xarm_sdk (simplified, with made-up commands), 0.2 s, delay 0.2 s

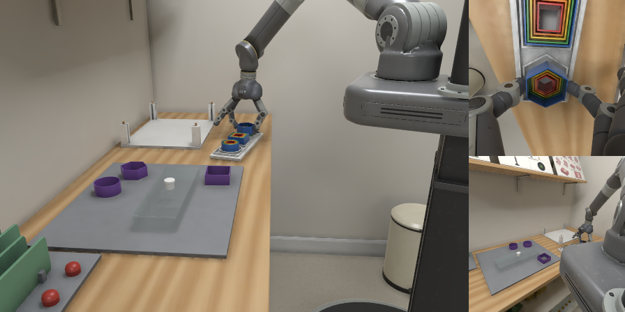R 619 -312 63, 5 1 -100, 99 15 5, 58, tips 0 -42 176, 30 109 169, 0 39 178, -30 116 164. Camera -11 1010 472, 43 -83 -35, -89 -46 -1
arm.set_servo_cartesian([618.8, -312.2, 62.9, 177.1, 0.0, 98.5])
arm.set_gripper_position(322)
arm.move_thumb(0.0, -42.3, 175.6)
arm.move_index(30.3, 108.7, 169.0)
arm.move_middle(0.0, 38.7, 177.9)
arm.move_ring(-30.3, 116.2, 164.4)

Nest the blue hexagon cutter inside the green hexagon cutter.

arm.set_servo_cartesian([618.6, -312.6, 49.3, 177.0, 0.1, 98.5])
arm.set_gripper_position(239)
arm.move_thumb(0.0, -39.3, 175.8)
arm.move_index(30.3, 109.3, 168.3)
arm.move_middle(0.0, 33.8, 176.6)
arm.move_ring(-30.3, 116.8, 164.1)
